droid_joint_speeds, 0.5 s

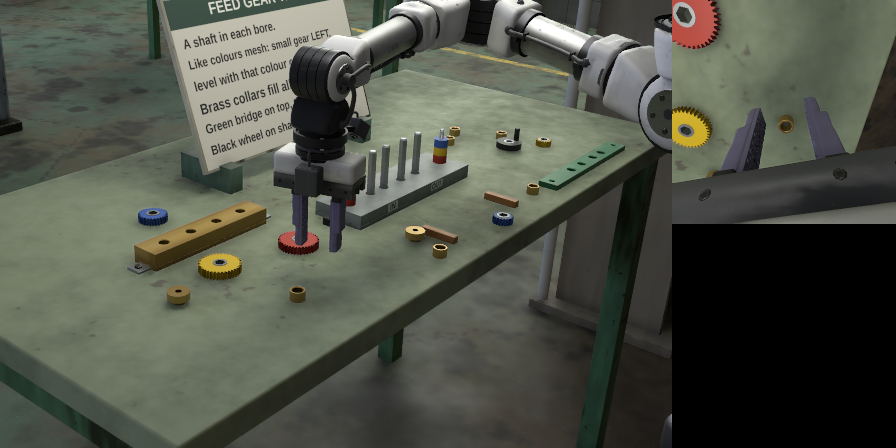R joints 12 100 -93 109 -81 85 -11, 589 319 891, -1 -1 -100, -96 -30 1, 38. Torso joints 602. Base. Camera -115 1162 1411, 57 -71 -41, -77 -64 4

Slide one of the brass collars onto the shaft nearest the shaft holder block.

[-0.22, -0.06, -0.08, -0.16, -0.05, -0.05, 0.12, 0.65, 0.000, 0.000, 0.000, 0.000]
